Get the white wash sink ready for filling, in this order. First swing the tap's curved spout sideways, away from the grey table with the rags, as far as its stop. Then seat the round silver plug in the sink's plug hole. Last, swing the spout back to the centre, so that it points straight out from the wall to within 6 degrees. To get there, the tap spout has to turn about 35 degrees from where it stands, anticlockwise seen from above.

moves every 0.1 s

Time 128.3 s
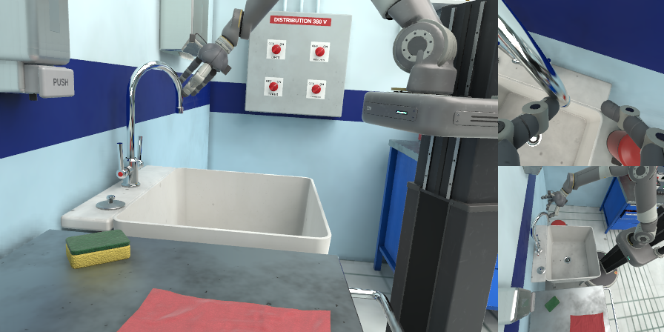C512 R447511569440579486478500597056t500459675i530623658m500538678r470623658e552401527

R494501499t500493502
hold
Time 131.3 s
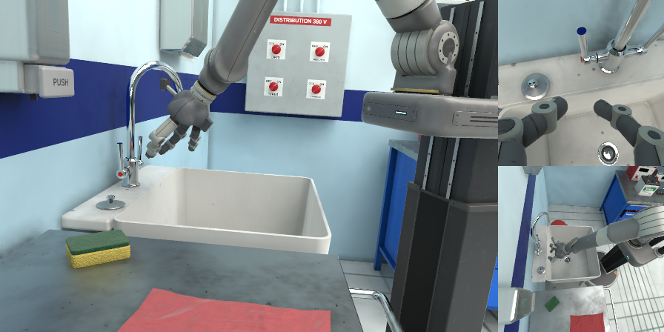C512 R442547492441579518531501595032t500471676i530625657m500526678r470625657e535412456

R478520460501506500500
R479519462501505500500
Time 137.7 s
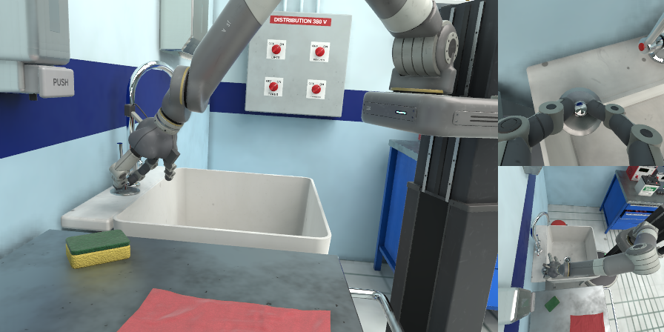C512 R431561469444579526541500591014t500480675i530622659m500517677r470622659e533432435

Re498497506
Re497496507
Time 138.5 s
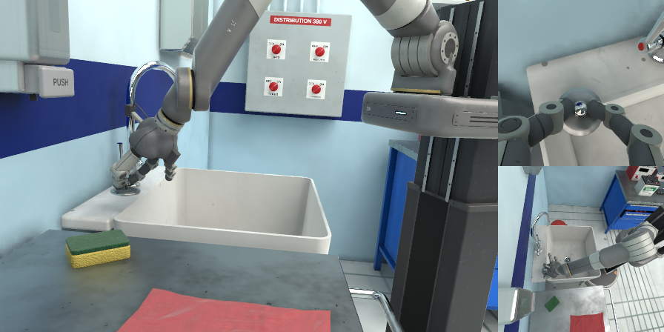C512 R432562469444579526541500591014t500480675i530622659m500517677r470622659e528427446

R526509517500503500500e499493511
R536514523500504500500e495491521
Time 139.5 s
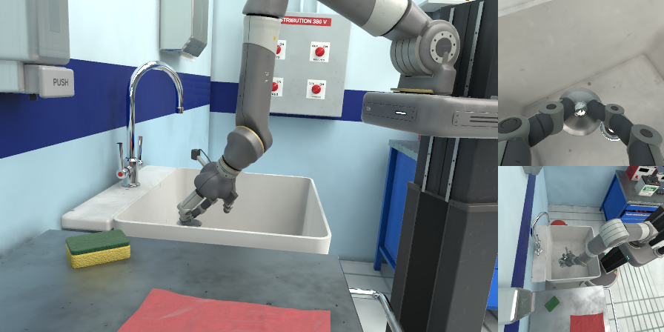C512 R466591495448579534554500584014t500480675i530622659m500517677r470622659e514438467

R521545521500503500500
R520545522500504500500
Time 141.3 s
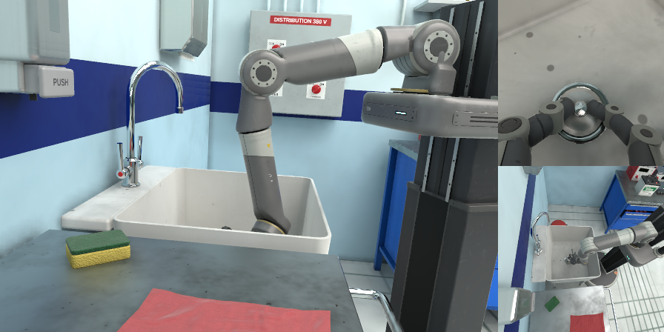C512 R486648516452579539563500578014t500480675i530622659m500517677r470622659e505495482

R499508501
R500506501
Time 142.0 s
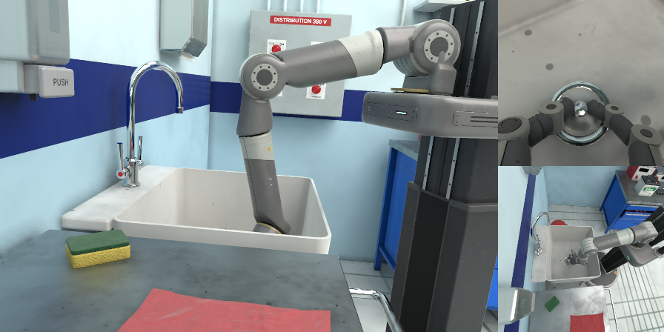C512 R485650516452578539563500578014t500480675i530622659m500517677r470622659e506498483

Re499501529
Re500501533
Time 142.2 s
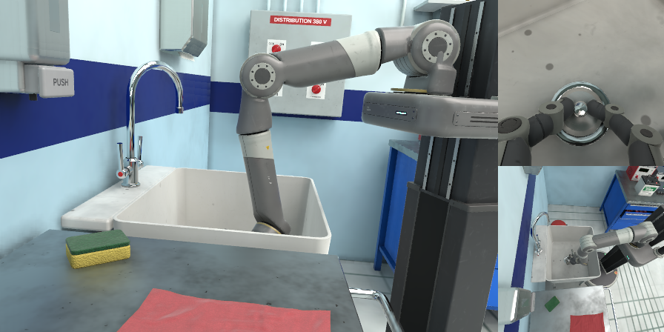C512 R485650516452578539563500578014t500480675i530622659m500517677r470622659e505497489

Re502503534
Re503503533
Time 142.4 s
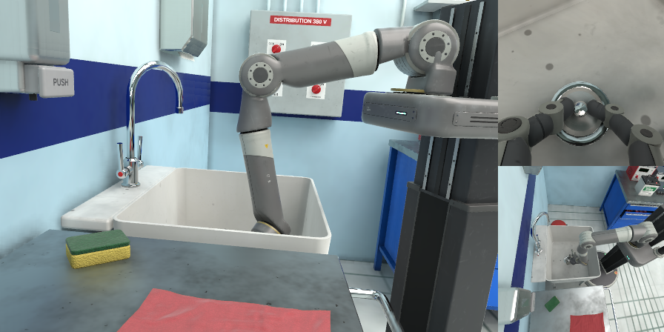C512 R485650516452578539563500578014t500480675i530622659m500517677r470622659e506498496

Re505505534
Re506505533
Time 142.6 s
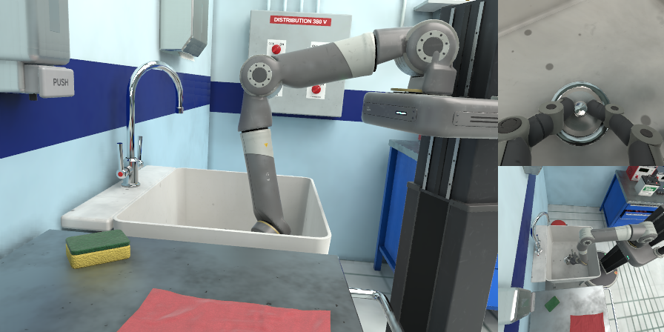C512 R485650516452578539563500578014t500480675i530622659m500517677r470622659e507498503

Re508507534
Re510509535
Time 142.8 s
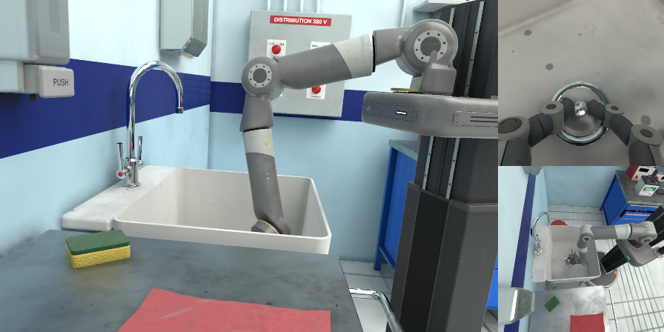C512 R485650516452578539563499578014t500480675i530622659m500517677r470622659e508499510

Re511509533
Re512510530
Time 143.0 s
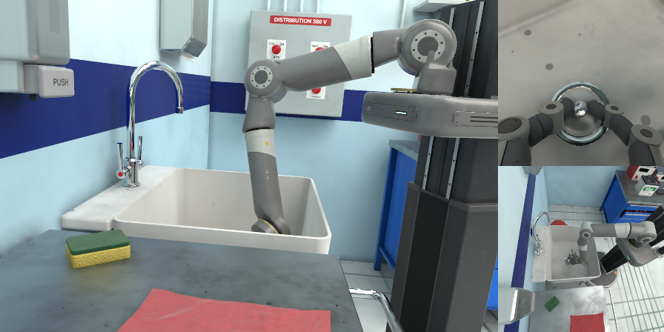C512 R485650516452578539563499578014t500480675i530622659m500517677r470622659e510501517

Re514511531
Re516512531
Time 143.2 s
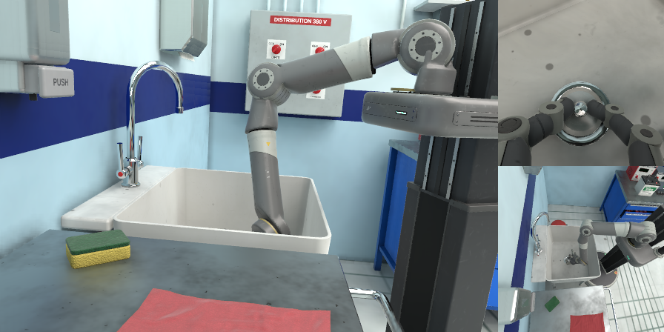C512 R485650516452578539563499578014t500480675i530622659m500517677r470622659e513503523

Re517513529
Re519514529
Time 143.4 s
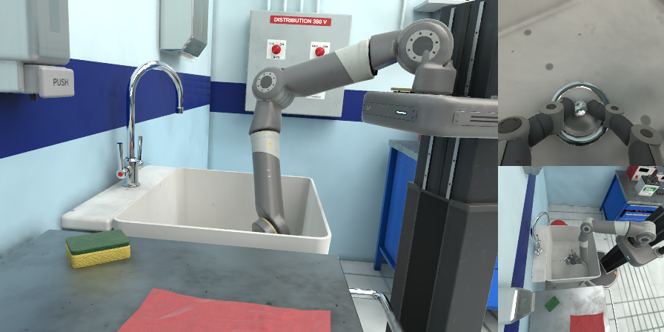C512 R485650516452578539563499578014t500480675i530622659m500517677r470622659e517505529

Rt500507498i500501499m500489496r500501499e515511521
R500502500t500500501i500499500m500499500r500499500
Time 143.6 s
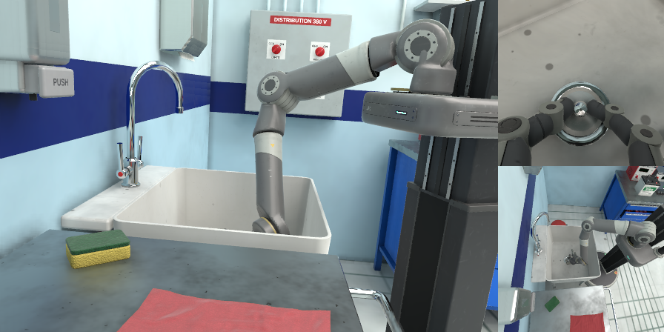C512 R485650516452578539563500578014t500479675i530622659m500517677r470622659e520508534

R500501500t500499500i500500501m500501500r500500501
Rt500497500m500502500
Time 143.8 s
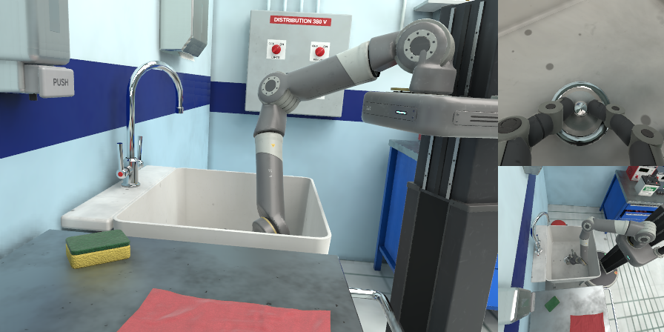C512 R485649516452578539563500578017t500479676i530622659m500519678r470622659e520508534

R500499501t500496500m500503500
R500495501t500491500i500501499m500509500r500501499
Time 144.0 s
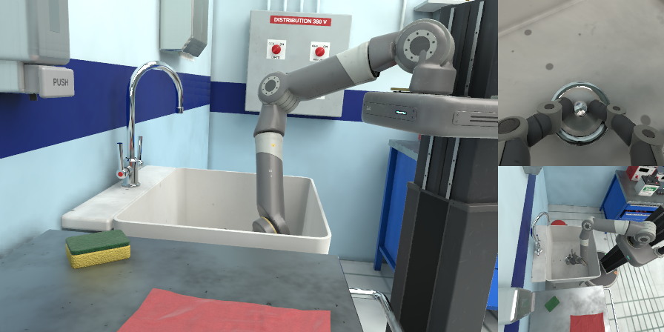C512 R485649516452579539563500578020t500477675i530622659m500520678r470622659e520507535

R500485501t500482500i500503497m500517500r500503497
R499471502t500486500
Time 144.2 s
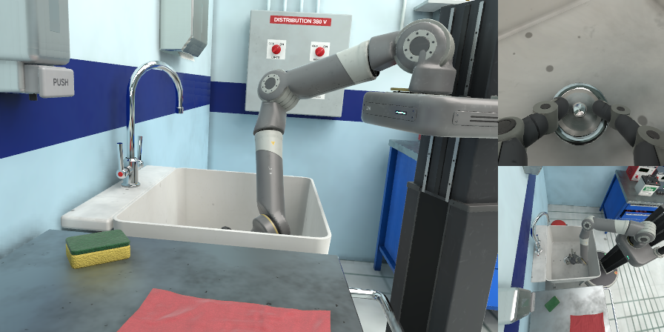C512 R486646516452579539563500578035t500470676i530622660m500528678r470622660e520505536

R496460506500497500500
R492454512500493500500i500504496r500504496e500453519
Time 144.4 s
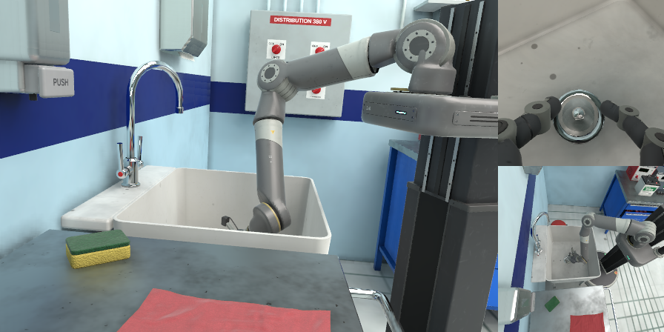C512 R485638517451579538561500579051t500462676i530622659m500536678r470622659e519497538

R489452517500491500500e504448521
R488452520500491500500e506445518
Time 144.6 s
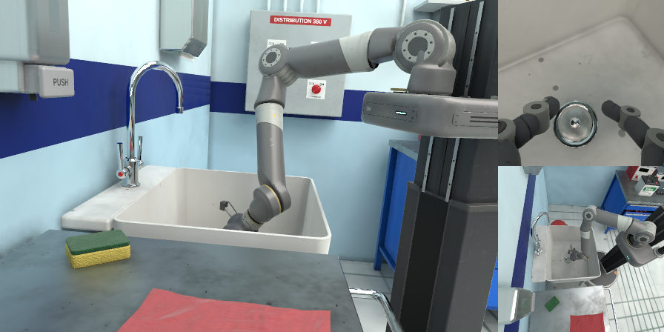C512 R482627521449579535556500583053t500461676i530622659m500537678r470622659e520485543

R488451520500490500500e509443515
R488451520500490500500e513442514
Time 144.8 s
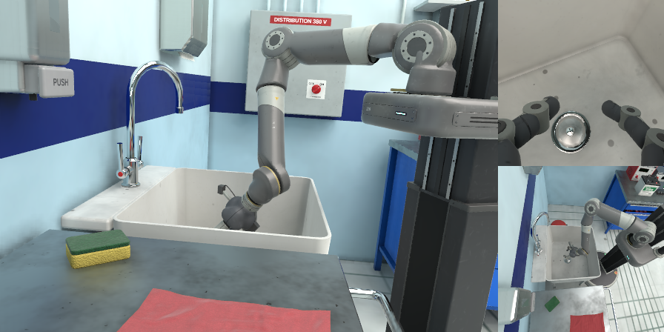C512 R480616525446579531550500587053t500461676i530622659m500537678r470622659e522473546

R488451521500490500500
R489452520500490500500
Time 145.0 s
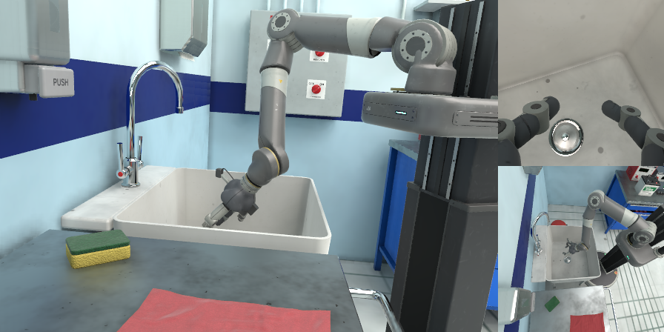C512 R477605529444579526543500590053t500461676i530622659m500537678r470622659e525460549

R488452519500490500500
R488451520500489500500
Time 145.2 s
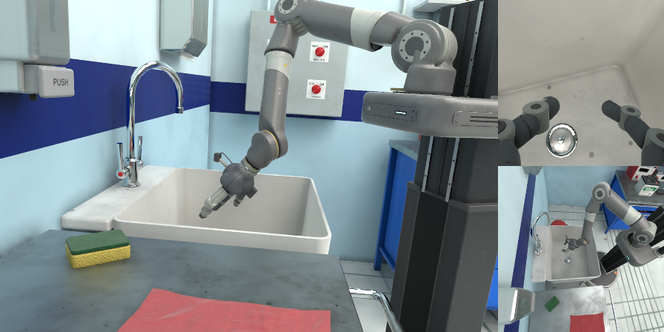C512 R474594533442579522536500593053t500461676i530622659m500537678r470622659e530448550

R488451520500489499500
R487451520499490500500
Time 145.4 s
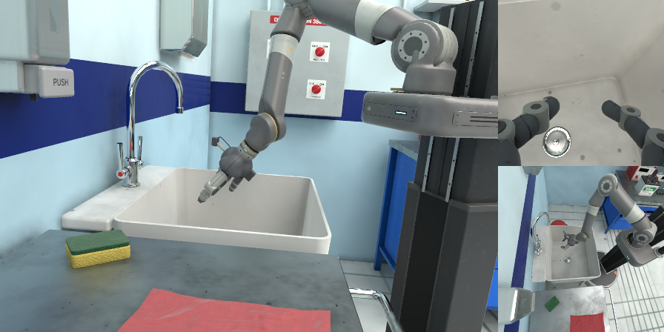C512 R472584538441579517528500596053t500461676i530622659m500537678r470622659e536436550

R487451520499490500500
R488451520500490500500
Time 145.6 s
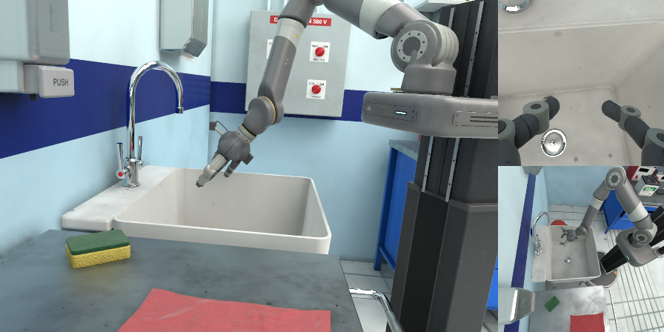C512 R469573542440579512520500598053t500461676i530622659m500537678r470622659e543426550

R487451520500490500500
R487451520500490500500
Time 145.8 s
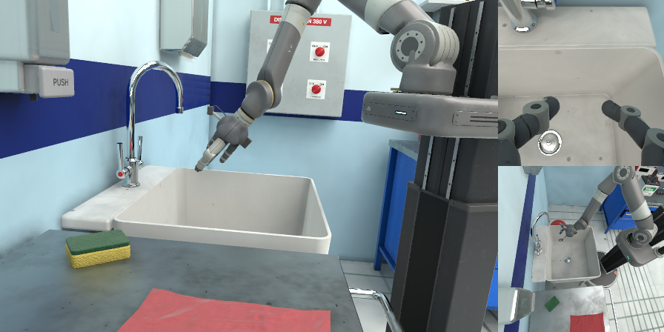C512 R466562546439579508513500599053t500461676i530622659m500537678r470622659e550418549

R487451521499489500500
R488451520499489500500
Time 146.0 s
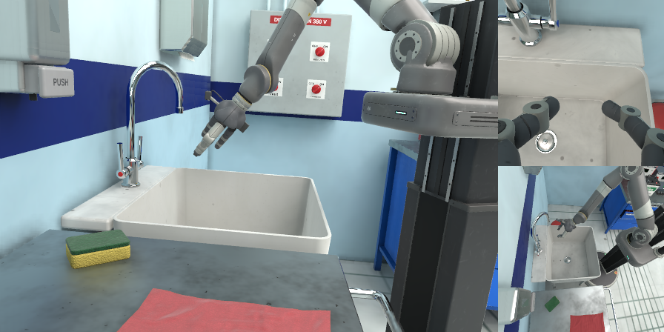C512 R464551550439579503505500600053t500461676i530622659m500537678r470622659e559413550

R487451521500490500500
R487451520500490501500
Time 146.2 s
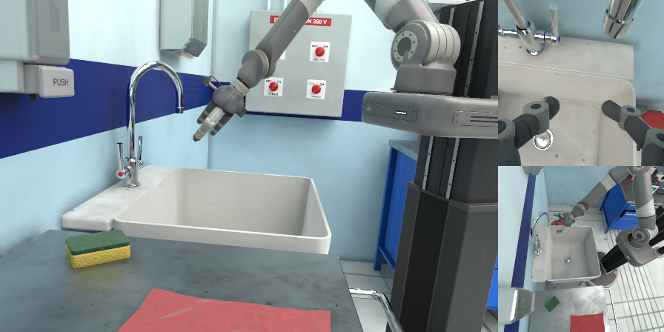C512 R461540555439579498497500600053t500461676i530622659m500537678r470622659e567410552

R486452519499490501500
R485453519499490500500
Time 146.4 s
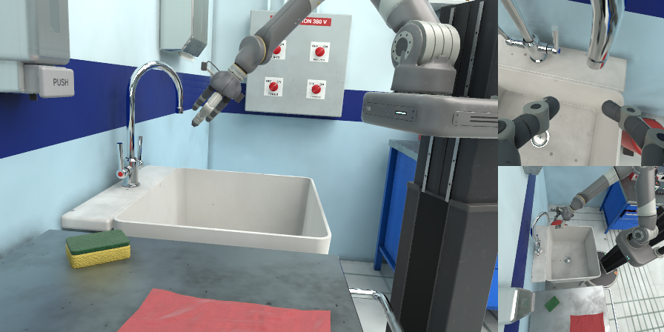C512 R458529559439579494489499599053t500461676i530622659m500537678r470622659e574409555

R481459513499492500500
R476468505499494501500
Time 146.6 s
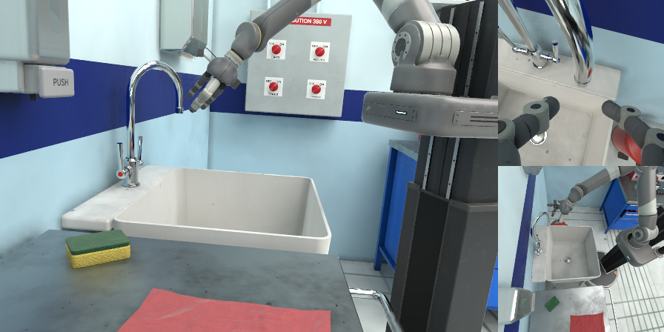C512 R455520562440579490483500599053t500461676i530622659m500537678r470622659e577410557

R473478499499496501500
R474486495499498500500
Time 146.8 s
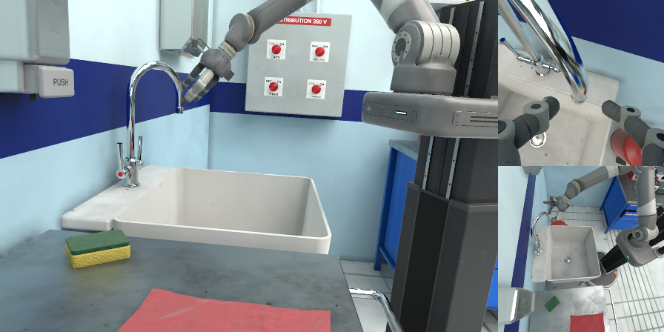C512 R449514562440579487479500598053t500461676i530622659m500537678r470622659e575411557

R477492494500499500500
R481495493
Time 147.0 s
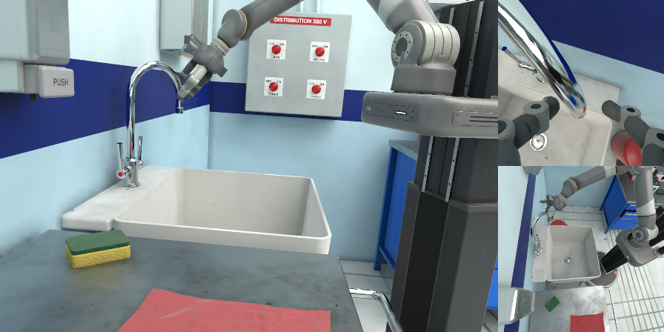C512 R443512561440579486478501598053t500461676i530622659m500537678r470622659e571412556

R488498495
hold
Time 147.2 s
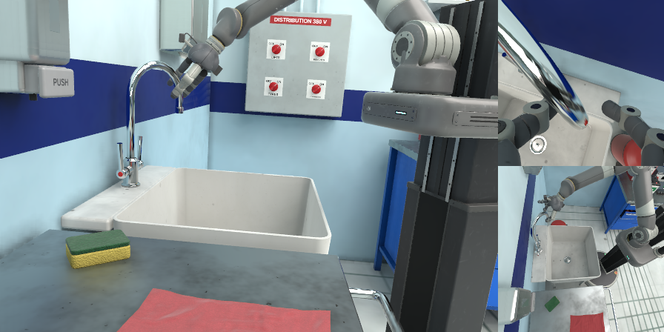C512 R440512560440579486478500598053t500461676i530622659m500537678r470622659e569412555

hold
hold
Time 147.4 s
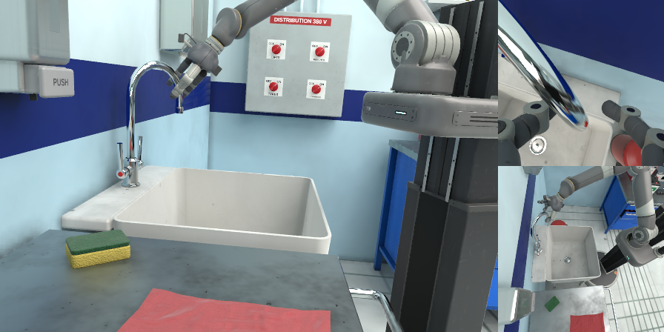C512 R440512560440579487478500598053t500461676i530622659m500537678r470622659e569412555

hold
R506499492
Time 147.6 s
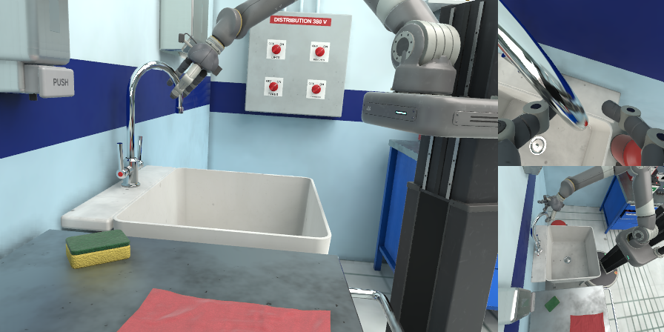C512 R440512560440579487479500598053t500461676i530622659m500537678r470622659e569412555

R514499484
R521498479
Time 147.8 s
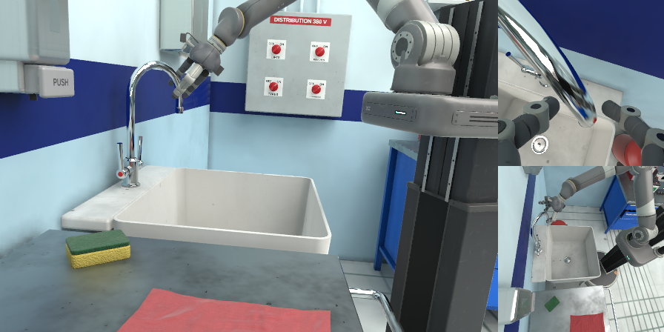C512 R443512557440579487479500598053t500461676i530622659m500537678r470622659e571409554

R525499476500501500500
R525500473500502500500m500499500
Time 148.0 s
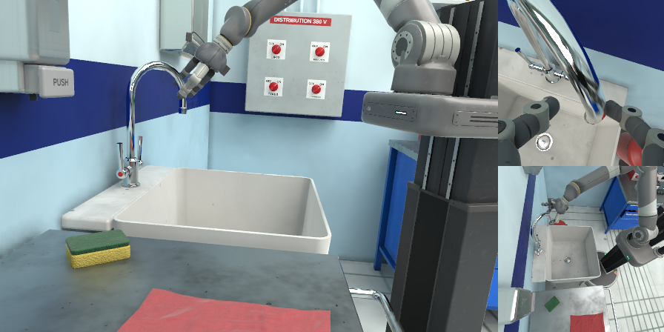C512 R449511552440579487480500598055t500461676i530622659m500539678r470622659e574405551

R523500471500502500500m500498500
R521500470500502500500m500497500
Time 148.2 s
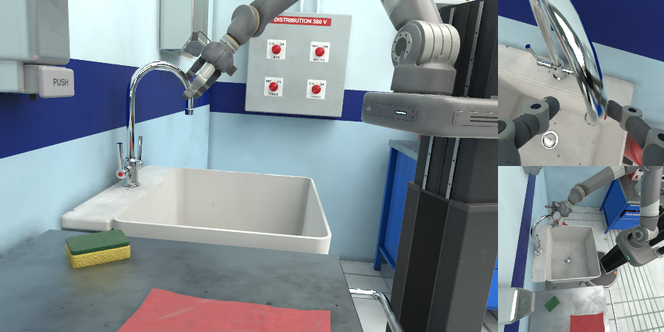C512 R454511545439579489481500598055t500461676i530622659m500539678r470622659e577401546

R519500470500502500500
R517500469500502500500
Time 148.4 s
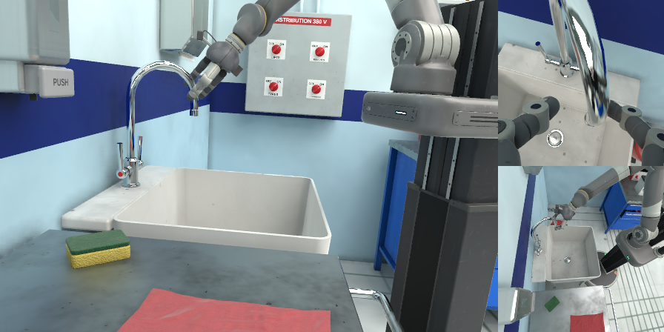C512 R458511539439578490483500599054t500461676i530622659m500538678r470622659e579397541

R516500467500502499500m500497500
R514500466499502499500
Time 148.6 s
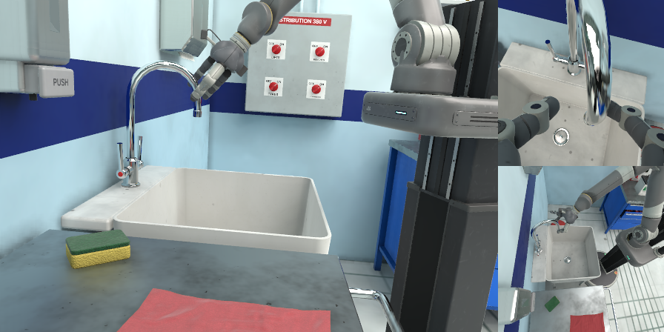C512 R462511532439579491485499599054t500461676i530622659m500538678r470622659e579393536

R511500466
R508500469500501500500
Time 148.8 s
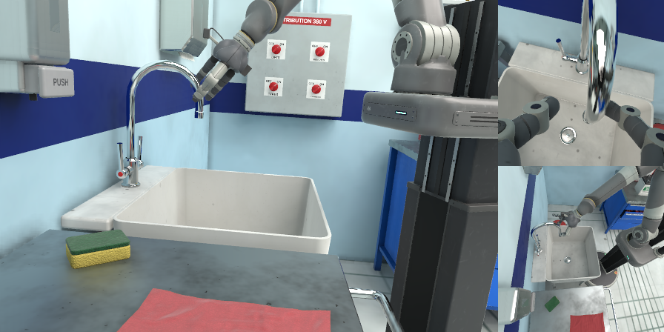C512 R464511524439579491486500599053t500461676i530622659m500537678r470622659e580390530

R505500472500502500500m500498500
R503500478
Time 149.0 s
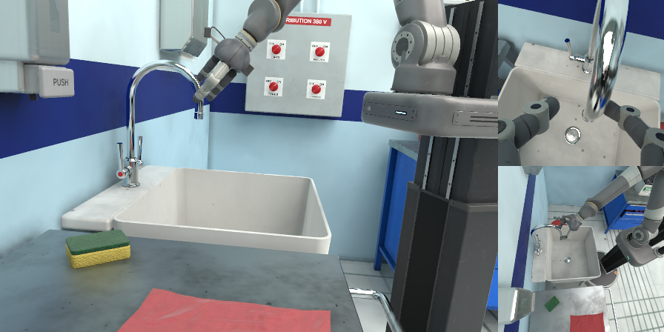C512 R465511518439579492488500599053t500461676i530622659m500537678r470622659e579388525

R502500486
R501500494
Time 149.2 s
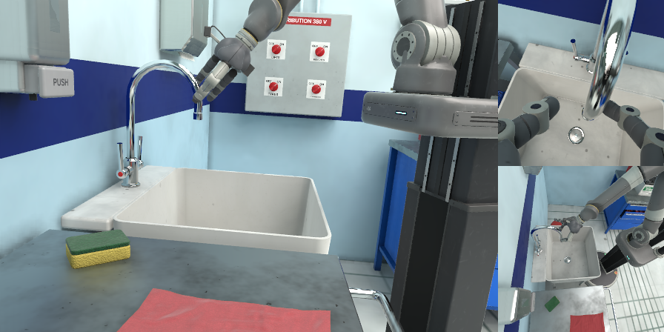C512 R466511514439579493488500599053t500461676i530622659m500536678r470622659e578387522

R500500498500500500500
hold
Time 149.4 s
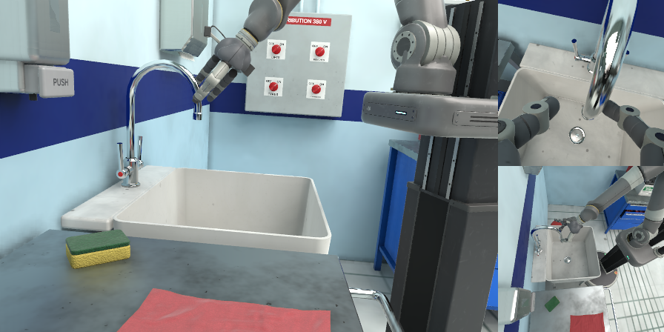C512 R466511514439579493488500599052t500461676i530622659m500536678r470622659e578387522

Rm500499500
hold
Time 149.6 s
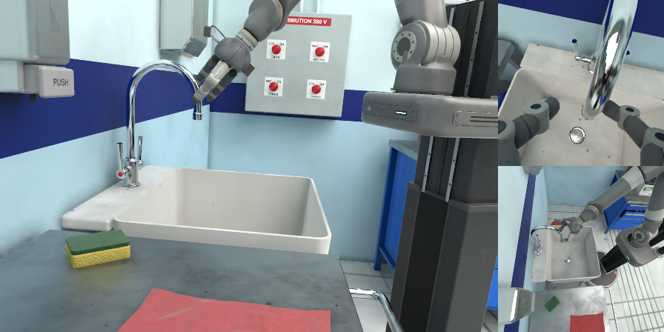C512 R466511514439579493488500599052t500461676i530622659m500536678r470622659e578387522

R502500502t500494500m500505500
R510499505t500491501m500511500
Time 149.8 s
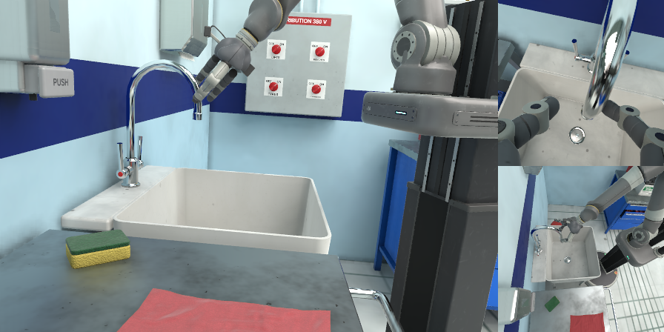C512 R466512514439579493488500599054t500460676i530622659m500537678r470622659e578387522

R518499509
R523499515t500495500m500506500
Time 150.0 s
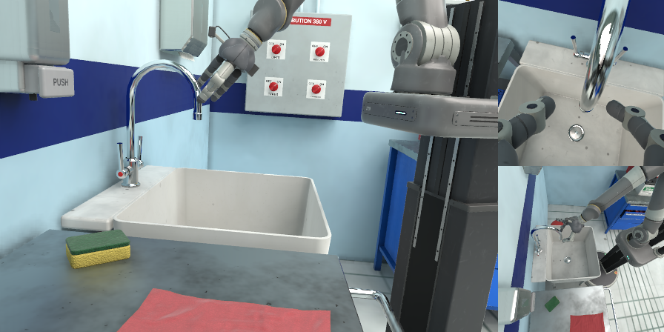C512 R470511516439579493488500599067t500454676i530622659m500545678r470622659e582387523

R524499519
R519500518
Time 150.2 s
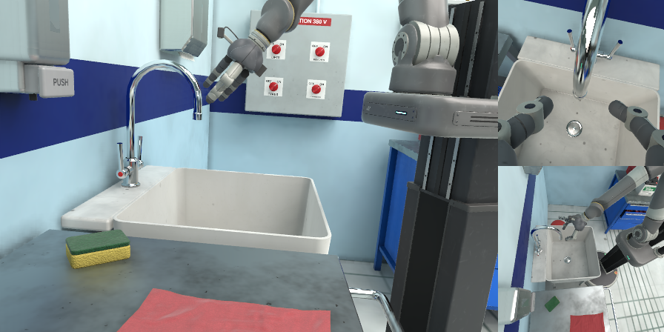C512 R475511520439579493488500599071t500452676i530622659m500546678r470622659e588387526

R512501512t500499500
R506501507
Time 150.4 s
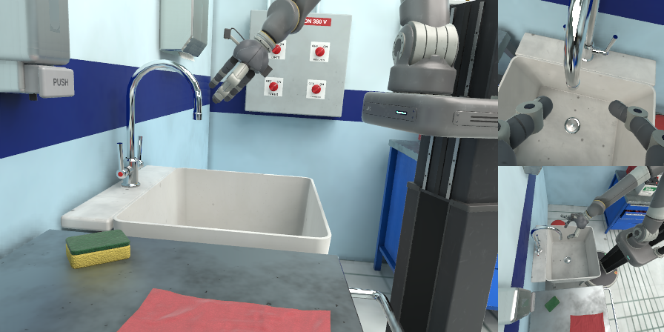C512 R478511523438578493488500599071t500452676i530622659m500546678r470622659e591388528

R505501507
R506500507
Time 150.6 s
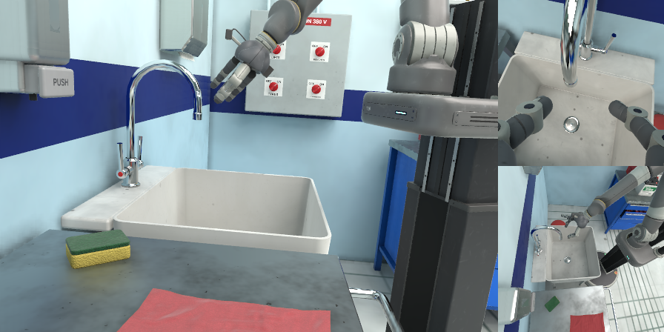C512 R479511524439579493488500599071t500452676i530622659m500546678r470622659e593388529

R506500507
R506501507
